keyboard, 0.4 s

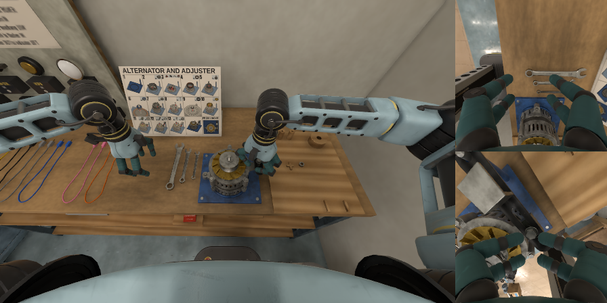R 90 441 257, -2 100 -3, 79 0 -61, 17, tips 19 -17 109, 19 17 109, -19 16 109, -19 -16 109. L -258 415 253, 0 100 0, 1 0 100, 55, tips 19 35 132, 19 -36 131, -19 -35 131, -19 35 131. Base. Head 0 54. Camera 578, 0 81 58, 100 0 0

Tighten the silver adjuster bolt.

R> d17 f1 q48 L> x1
